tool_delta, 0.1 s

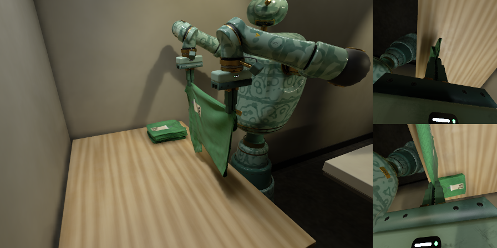R 19 200 926, 6 100 2, -93 6 -37, 4. L 138 208 589, 6 100 2, -93 6 -37, 4. Base. Camera 560, 0 40 92, 100 0 0

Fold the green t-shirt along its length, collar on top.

R501486499504500500496 L500486498504499500502
